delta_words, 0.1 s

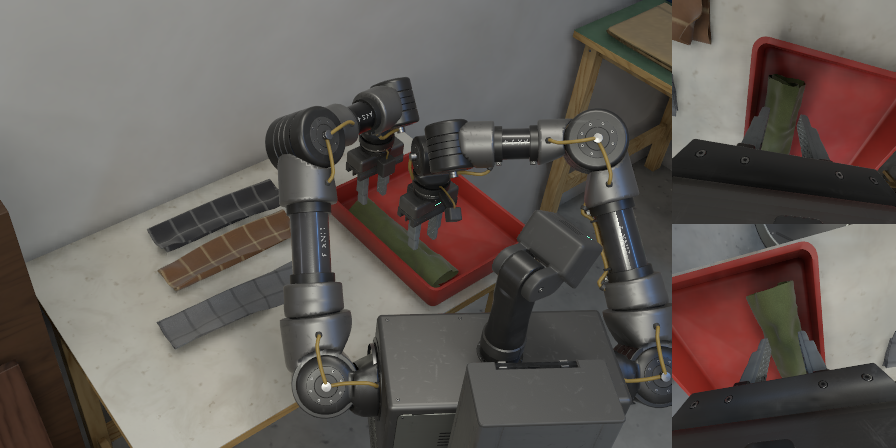R 207 1127 1148, 0 100 0, -79 0 -61, 39. L 112 1124 1272, 0 100 0, 80 0 60, 40. Base. Camera 1212, 2 69 72, 100 -3 0

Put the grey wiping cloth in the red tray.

R right 1 up 17 near 1 ccw 3 L left 6 up 17 away 5 tipaway 0 B500500500
